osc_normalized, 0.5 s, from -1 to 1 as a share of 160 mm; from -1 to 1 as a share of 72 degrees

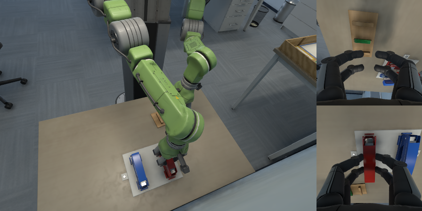R 600 24 72, -1 0 -100, 22 -97 -1, 21, tips 19 -18 146, 18 19 146, -18 19 146, -18 -18 146. L 410 77 89, 8 -21 -97, 93 36 0, 23, tips 18 19 130, 18 -19 131, -18 -19 131, -18 20 131. Base. Camera 782 -106 669, -56 17 -81, 15 98 11

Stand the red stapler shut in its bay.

[0.006, -0.004, -0.097, 0.000, 0.000, 0.000, 0.91, 0.000, 0.000, 0.006, 0.000, -0.010, -0.011, 0.000, 0.000, 0.000, 0.000, 0.000, 0.000, 0.000, 0.000, 0.000, 0.000, 0.000, 0.000, 0.63, 0.000, 0.000, 0.000, 0.000, 0.000, 0.000, 0.000, 0.000, 0.000, 0.000, 0.000, 0.000, 0.000, 0.000, 0.000]
